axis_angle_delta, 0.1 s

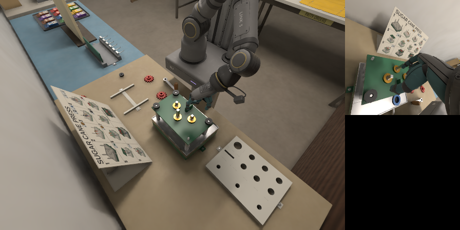R 351 274 245, 1 0 -100, 71 -70 1, 37, tips 12 6 104, 13 73 105, 6 37 62. Base. Camera 654 456 718, -38 -40 -83, -71 70 -1

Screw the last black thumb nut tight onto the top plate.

position: 3.5 -7.2 -0.3; rotation: 0.00 0.12 -0.99 1.5; thumb: 0.0 0.0 0.0; index: 0.0 0.0 0.0; middle: 0.0 0.0 0.1
base: 0.0 0.0 0.0
